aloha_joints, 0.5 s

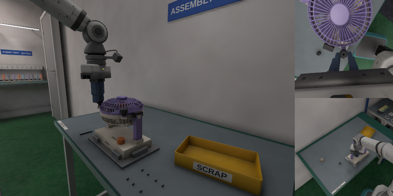R joints 23 6 115 0 59 52, 442 -163 170, -1 0 -100, -96 -27 1, 20. Torso joints 372. Base. Camera 98 -593 275, 83 53 -19, 54 -84 1
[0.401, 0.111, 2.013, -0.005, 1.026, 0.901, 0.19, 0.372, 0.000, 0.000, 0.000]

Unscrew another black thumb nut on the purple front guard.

[0.407, 0.108, 2.015, -0.004, 1.027, 0.332, 0.32, 0.372, 0.000, 0.000, 0.000]
